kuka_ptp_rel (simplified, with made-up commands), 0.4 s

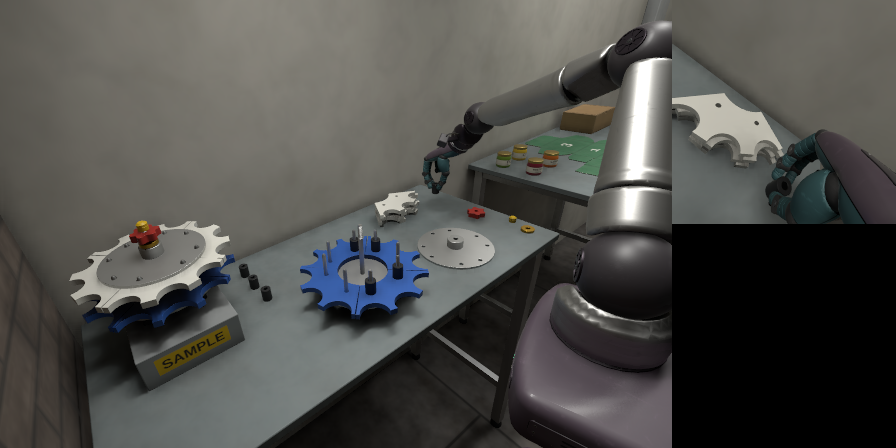R joints 80 48 48 83 -26 29 -17, 508 -416 944, 0 0 -100, 96 -29 0, 13, tips 16 33 124, 24 60 125, 5 63 125, -10 41 58, -21 40 52. Torso joints 645. Base. Camera 112 516 1374, 57 -67 -48, -79 -61 -8

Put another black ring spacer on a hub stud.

PTP_REL {A1 6.99, A2 -7.68, A3 10.18, A4 13.85, A5 2.11, A6 -1.75, A7 -2.40}
GRIP(0.0)
SET_ring({ring_x -0.5, ring_y 2.4, ring_z -1.7})
SET_little({little_x -0.8, little_y 1.8, little_z -1.7})
SET_torso({t1 -1.0})
